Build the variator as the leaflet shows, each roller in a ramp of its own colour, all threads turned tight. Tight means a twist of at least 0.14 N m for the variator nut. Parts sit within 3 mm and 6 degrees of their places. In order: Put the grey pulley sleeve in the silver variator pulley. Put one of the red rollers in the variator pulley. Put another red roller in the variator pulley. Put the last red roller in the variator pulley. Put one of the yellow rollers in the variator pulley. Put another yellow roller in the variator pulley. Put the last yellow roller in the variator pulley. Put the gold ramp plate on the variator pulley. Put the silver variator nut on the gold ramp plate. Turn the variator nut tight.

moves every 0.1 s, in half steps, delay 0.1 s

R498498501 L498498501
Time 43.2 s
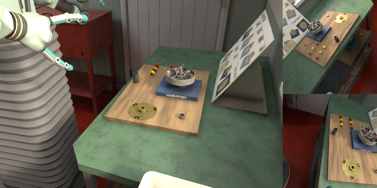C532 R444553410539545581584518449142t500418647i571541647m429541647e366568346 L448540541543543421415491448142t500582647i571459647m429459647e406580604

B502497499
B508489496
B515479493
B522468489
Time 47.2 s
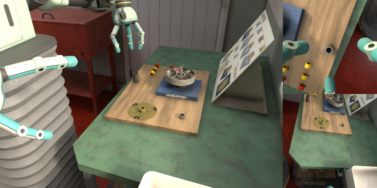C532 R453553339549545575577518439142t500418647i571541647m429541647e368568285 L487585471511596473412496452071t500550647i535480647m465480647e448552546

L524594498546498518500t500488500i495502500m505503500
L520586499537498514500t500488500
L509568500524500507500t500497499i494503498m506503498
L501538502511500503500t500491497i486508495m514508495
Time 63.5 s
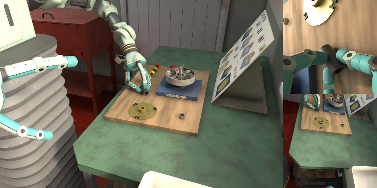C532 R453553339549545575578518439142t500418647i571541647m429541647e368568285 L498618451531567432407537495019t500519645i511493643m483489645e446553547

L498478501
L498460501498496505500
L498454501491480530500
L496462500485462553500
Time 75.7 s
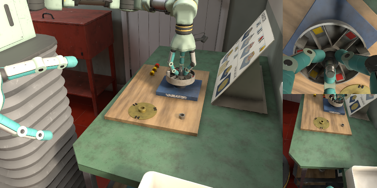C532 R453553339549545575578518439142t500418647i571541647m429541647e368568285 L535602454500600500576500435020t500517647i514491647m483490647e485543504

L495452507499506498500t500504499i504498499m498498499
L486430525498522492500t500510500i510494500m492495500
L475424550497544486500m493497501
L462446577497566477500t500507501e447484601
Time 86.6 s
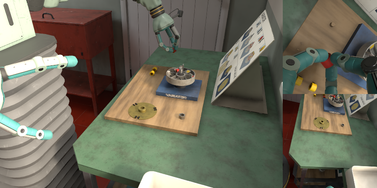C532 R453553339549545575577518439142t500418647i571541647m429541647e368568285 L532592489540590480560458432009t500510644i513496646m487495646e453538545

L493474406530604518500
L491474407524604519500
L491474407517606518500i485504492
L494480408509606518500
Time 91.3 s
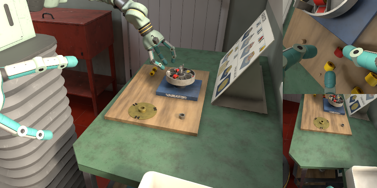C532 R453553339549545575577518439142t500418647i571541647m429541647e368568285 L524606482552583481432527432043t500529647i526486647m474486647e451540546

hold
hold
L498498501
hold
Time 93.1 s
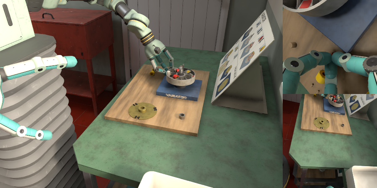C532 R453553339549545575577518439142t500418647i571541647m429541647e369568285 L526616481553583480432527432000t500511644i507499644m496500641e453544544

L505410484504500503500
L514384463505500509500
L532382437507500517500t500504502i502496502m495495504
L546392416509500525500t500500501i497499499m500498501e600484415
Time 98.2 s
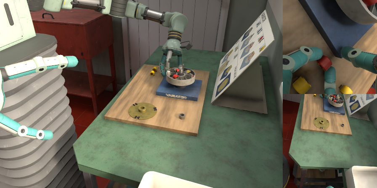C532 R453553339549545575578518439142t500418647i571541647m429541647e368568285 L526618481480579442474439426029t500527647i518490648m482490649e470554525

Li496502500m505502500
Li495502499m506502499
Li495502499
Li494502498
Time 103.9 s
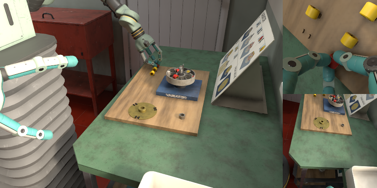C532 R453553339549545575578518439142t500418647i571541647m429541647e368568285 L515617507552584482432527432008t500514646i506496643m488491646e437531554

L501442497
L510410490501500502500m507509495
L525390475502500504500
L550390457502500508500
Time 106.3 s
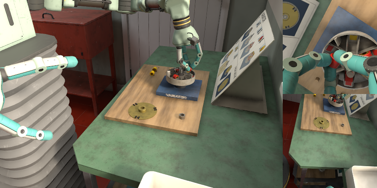C532 R453553339549545575578518439142t500418647i571541647m429541647e368567285 L543596451524597492426513434008t500515646i505497643m487493646e483547508

L499522503i498501499
L496520502
L496516502
hold
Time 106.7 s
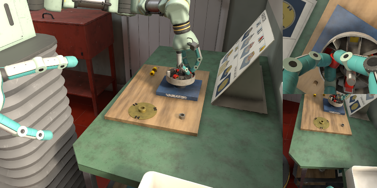C532 R453553339549545575578518439142t500418647i571541647m429541647e368568285 L543601451524597492426513434008t500515646i506497643m487493646e482549508

hold
hold
Lt500492496i499501499m509508494
L498496501t500497499i499500500m503503499
L498494501t500501500i501500500m499500500
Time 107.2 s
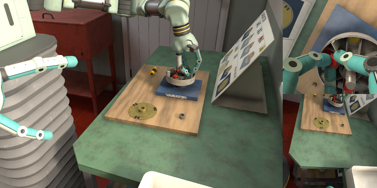C532 R453553339549545575578518439142t500418647i571541647m429541647e368568285 L543602451524597492426513434008t500515646i506497643m487493646e482550508

L498490501t500502500i502499500m498499500
L498474501t500503500i503498500m497499500
L496454505499500498500t500504499i504497500m496499499
L489428522497500495500t500512500i514492502m490495500
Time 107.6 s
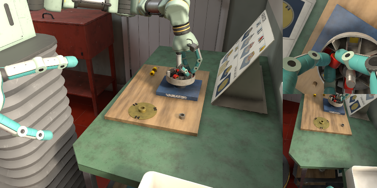C532 R453553339549545575578518439142t500418647i571541647m429541647e368568285 L543601451524597492426513434013t500518647i507496643m485491647e482549508

L477416546495500491500i515491503m491494500
L466428577494500485500i513492503
L455454603492500481500i508496502
L450478618492500477500i504498501
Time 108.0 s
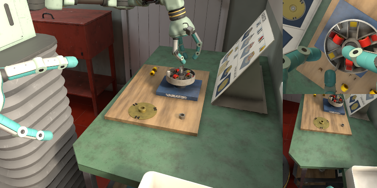C532 R453553339549545575578518439142t500418647i571541647m429541647e368567285 L540588458530595489426516434038t500529647i521488646m476486647e478543518

L450492622492500477500
L450510618491500475500
L453528611492500477500
L460558591491500480500
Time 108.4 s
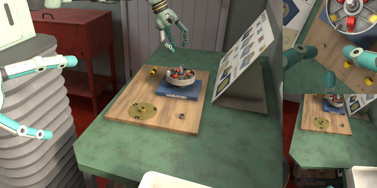C532 R453553339549545575578518439142t500418647i571541647m429541647e368568285 L532586479543589485429523433042t500530647i525486647m475485647e460541540

L471584570493500483500
L484606538495500487500
L494610514
L500592500
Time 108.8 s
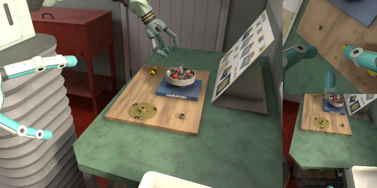C532 R453553339549545575578518439142t500418647i571541647m429541647e368568285 L527599493553583481432528432042t500530647i525486647m475485647e445536550

L502566495499500498500
L500536496
hold
L497500499
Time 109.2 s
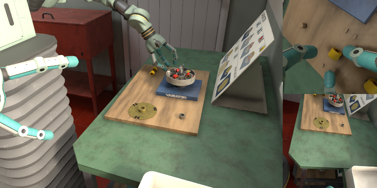C532 R453553339549545575578518439142t500418647i571541647m429541647e368568285 L527614492554582481433528432042t500530647i525486647m475485647e447541549

hold
hold
hold
hold
L507510496t500491500i493504500m507504500
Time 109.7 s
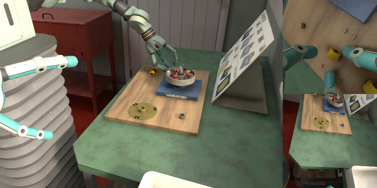C532 R453553339549545575578518439142t500418647i571541647m429541647e368568285 L527614492554582481433529432042t500530647i525486647m475485647e447542549

L516520492t500488500i490506500m511506500
L514520492t500488500i489506500m511506500
Lt500488500i489506500m511506500
Lt500496499i496502498m504503498
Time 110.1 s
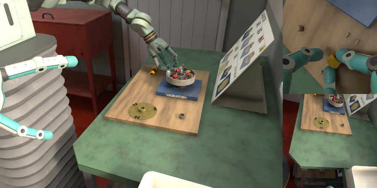C532 R453553339549545575578518439142t500418647i571541647m429541647e368568285 L530617491554582481432528432020t500518647i516491647m485491647e449544547

Lt500493497i492505495m508505495
Lt500491494i489506492m513509491
hold
L499494498t500490496i493504497m511510494
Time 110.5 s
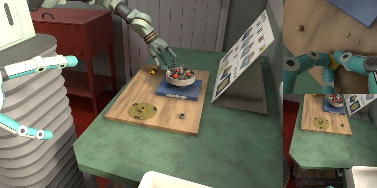C532 R453553339549545575578518439142t500418647i571541647m429541647e368568285 L530617491554582481433529432008t500514646i506496642m489490645e449545547

L499488498t500490496i496502499m510511494
L499466498t500492497i498501500m508510495
L500442496499496503500t500494497i500499500m506510496
L506412477497480511500
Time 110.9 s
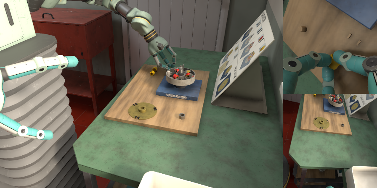C532 R453553339549545575578518439142t500418647i571541647m429541647e368568285 L530614491554582481433529432008t500514646i506497643m489491646e449544547

L515394451493462522500i499500500
L524390430491444530500t500492496i499501499
L529396419491432534500t500491495i497502498m508511493
L533410410494420535500t500490495i496502498m510512493
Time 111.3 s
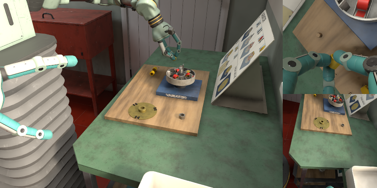C532 R453553339549545575577518439142t500418647i571541647m429541647e368568285 L533597483547588490449517416008t500514646i506497642m488491646e455544542

L536424397498410535500i496502498m510513492e635476350
L533460396503408530500e623454344
L532504403506412524500m509513493e600456347
L523538433508436514500e565472384
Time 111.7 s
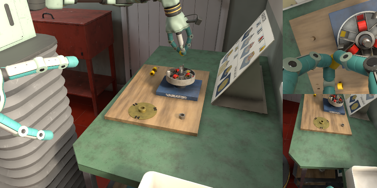C532 R453553339548545575578518439142t500418647i571541647m429541647e368568285 L539587466527596509497510401007t500514646i505497642m488492646e478542519

L512554464504464507500e532494433
L502542490501486502500
L498524501
hold
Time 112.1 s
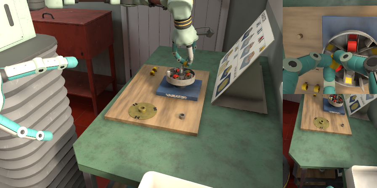C532 R453553339549545575578518439142t500418647i571541647m429541647e368568285 L542595459520597517520513403007t500514646i505497642m488492646e486538505

hold
hold
L497510499i498501499m509513493
L497520499
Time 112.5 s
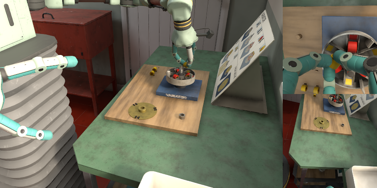C532 R453553339549545575578518439142t500418647i571541647m429541647e368568285 L542596459520597517519513403007t500514646i505497642m488492646e486539504

L497526499e502508492
L497524499e504502491
L498520501
L498518501i498500499m508514493
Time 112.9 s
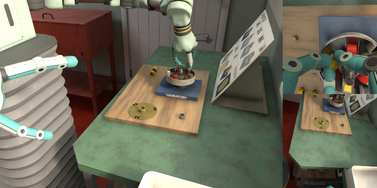C532 R453553339549545575578518439142t500418647i571541647m429541647e368568285 L541601459520597517519513403007t500514646i505497642m488492646e486540504

hold
hold
hold
Lt500494497i499500499m505507496
L498498501t500499500i499500500m500501500
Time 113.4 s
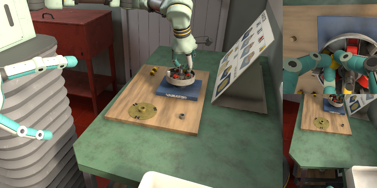C532 R453553339549545575578518439142t500418647i571541647m429541647e368568285 L542602459520597517519513403007t500514646i505497642m488492646e486541504

Lt500501500i501499500m499499500
L498492501t500503500i503499500m498499500
L496472502t500504499i504498500m496499500
L492448506499504498500t500507500i509495502m493497500
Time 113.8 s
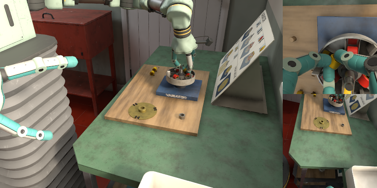C532 R453553339549545575578518439142t500418647i571541647m429541647e368568285 L542602459520597517519513403010t500517647i506496642m487491646e486541504

L476424527498518496500t500512500i515491503m489494500
L454416554496538493500i515491503m491495500
L431436582495560487500t500506500i511494503
L416470602497574481500i506496502
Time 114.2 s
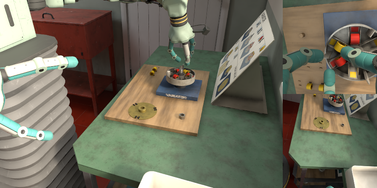C532 R453553339548545575578518439142t500418647i571541647m429541647e368568285 L538591463523596513509512401035t500528646i519489645m477486646e482535512

L410506612499580478500i503498501
L411528609501578477500
L414550603505574475500
L419564595506570474500i501500500
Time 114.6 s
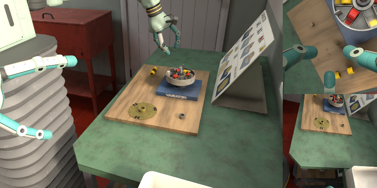C532 R453553339549545575578518439142t500418647i571541647m429541647e368568285 L524589481538592498464513407042t500530646i525485646m475485646e460534540

L434584581506558474500
L452596562506546477500
L471592536503530485500
L488572516
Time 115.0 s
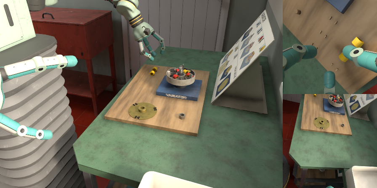C532 R453553339549545575578518439142t500418647i571541647m429541647e368568285 L513601495548586486437523426043t500530646i525485646m475485646e437532554

L497542504501506497500
hold
hold
hold
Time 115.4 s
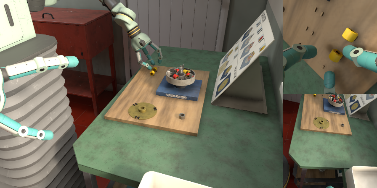C532 R454553339548545575578518439142t500418647i571541647m429541647e369568285 L511614498551584482431527433043t500530646i525485646m475485646e437533554

L497496499
hold
hold
L502496499
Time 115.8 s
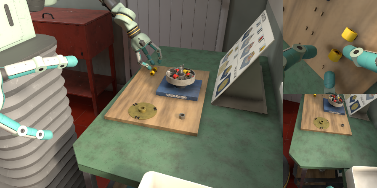C532 R453553339549545575578518439142t500418647i571541647m429541647e368568285 L510614498551584482431527433043t500530646i525485646m475485646e437533554

hold
hold
hold
L501512497t500496500i497502500m503502500
L504524495t500488500i490506500m510506500
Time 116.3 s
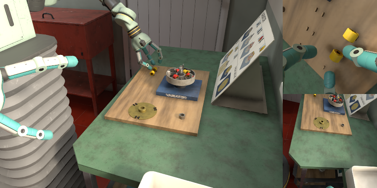C532 R453553339549545575578518439142t500418647i571541647m429541647e368568285 L511613498551584482431527433043t500530646i525485646m475485646e437533554

L504524495
Lt500488500i490506500m510506500
Lt500496500i497502500m503502500
Lt500496498i494503497m505504497
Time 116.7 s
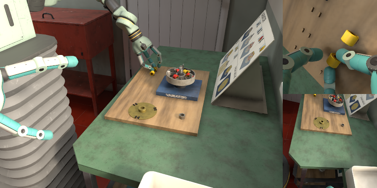C532 R453553339549545575578518439142t500418647i571541647m429541647e368568285 L512617497551584482431527433023t500519647i517490647m483490647e439534553

Lt500493496i490505495m510506495
L497496499t500490495i487507493m513508493
L497494499i491505495m511508494
L499486498t500491496i495503497m509509494
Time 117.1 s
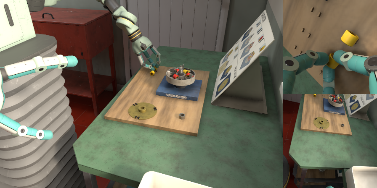C532 R453553339549545575578518439142t500418647i571541647m429541647e368568285 L512617497551584482431527433009t500515645i508495643m489491645e439534553

L499468498498498501500t500492497i498502499m507508496
L499444498498496501500t500494498i500501500m505507497
L502410495492486506500m504508497
L504388486487472514500i499501499
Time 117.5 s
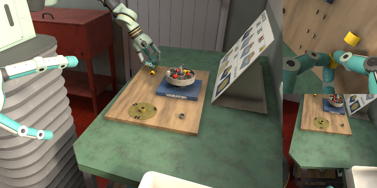C532 R453553339549545575578518439142t500418647i571541647m429541647e368568285 L512613497551584482432526432009t500514646i507496643m488491646e438533554

L509394470477448526500
L512418459469426535500t500492496i497501498m506509495
L515450451467412540500t500491496i496502498m508510495
L517472452469406539500t500490495i495502498m509510494e583514456
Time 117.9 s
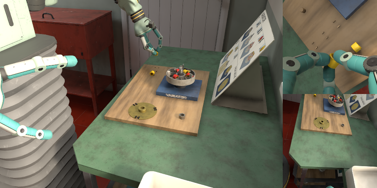C532 R453553339549545575578518439142t500418647i571541647m429541647e368568285 L513595493544589485452509413009t500515646i507496643m488491646e440532553

L517484452473402539500i496502498m509511494e585512448
L517486452477400537500e583506444
L517488450480400535500e582508438
L517488450487398534500e579508435
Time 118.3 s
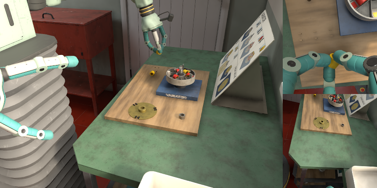C532 R453553339549545575578518439142t500418647i571541647m429541647e368568285 L517592485528595490511486402008t500514646i506496642m488492646e455534544

L517488452490398532500
L517488452494396531500
L517490452497396529500m508512493
L517490452502396529500
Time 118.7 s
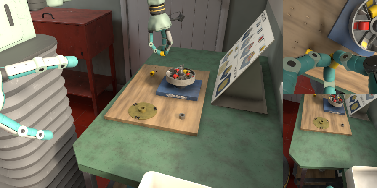C532 R453553339549545575578518439142t500418647i571541647m429541647e368568285 L520590476512599496570488430008t500514646i506496642m488492646e468535533

L517490452507396526500
L517488452511396526500i498501499
L517488452517396523500
L517492452518396522500
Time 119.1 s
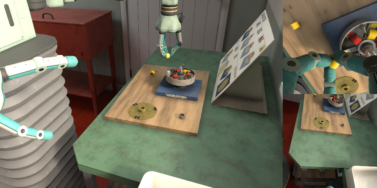C532 R453553339549545575578518439142t500418647i571541647m429541647e368568285 L522589468498600501598502479008t500514646i506496642m487492646e478535519

L516504453524398519500
L515518456525406516500
L510534468520430512500
L504544482513458507500i499501500m509512494
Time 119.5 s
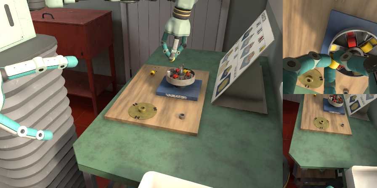C532 R453553339549545575578518439142t500418647i571541647m429541647e368568285 L526589459480598507585514550008t500514646i506496642m487492646e486536503

L500534496
hold
hold
hold
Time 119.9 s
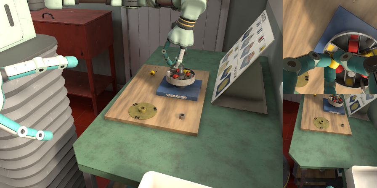C532 R453553339549545575578518439142t500418647i571541647m429541647e368568285 L527596457475596509574513566008t500514646i506496642m487492646e488539498

hold
L498498501500500500500t499489495i500501500m509513493
L498498501
L498504501
L498514501t499490495
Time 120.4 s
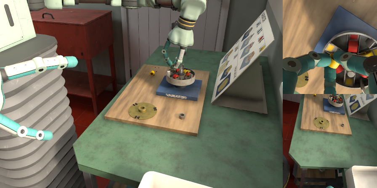C532 R453553339549545575578518439142t500418647i571541647m429541647e368568285 L527596457475597509574513566008t500514646i506496643m487493646e488539498

L498524501
L501526502
L501524502
L498518501
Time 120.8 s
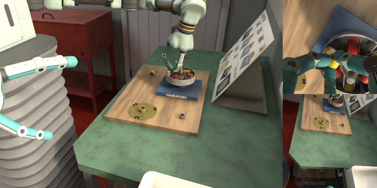C532 R453553339549545575578518439142t500418647i571541647m429541647e368568285 L527600457475597509574513566008t500514646i506496643m487493646e488542497

L496514502
hold
hold
hold
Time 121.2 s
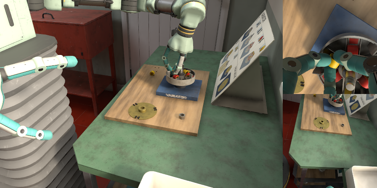C532 R453553339549545575578518439142t500418647i571541647m429541647e368568285 L527602457476597509574513566008t500515646i506497643m487493646e488543497

hold
hold
Lt499490495i501501500m508512494
hold
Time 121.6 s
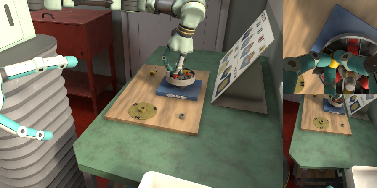C532 R453553339549545575578518439142t500418647i571541647m429541647e368568285 L527602457476597509574513566008t500515646i506497643m487493646e488543497

hold
hold
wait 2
L498498501t499493496m506507496
L498496501t500498499m502502499
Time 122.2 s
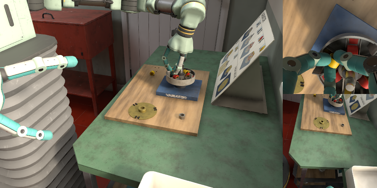C532 R453553339549545575578518439142t500418647i571541647m429541647e368568285 L527602457476597509574513566009t500515646i507497643m487493646e488543497

Lt500501500i501499500m499500500
L498490501t500502500i502499500m498499500
L498474501t500503500i503498500m496499500
L498454505498504496500t500504500i505497501m495498500
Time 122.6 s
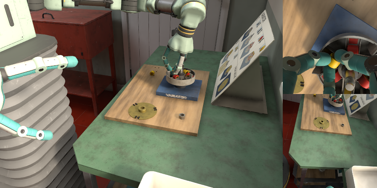C532 R453553339549545575578518439142t500418647i571541647m429541647e368568285 L527602457475597509574513566011t500516647i507497643m487491646e488543497

L504440525491520487500t500512500i514491503m489494500
L510440549483538473500i514491503
L514470572478558459500i512492503e452508605
L507508585477570449500e429534626
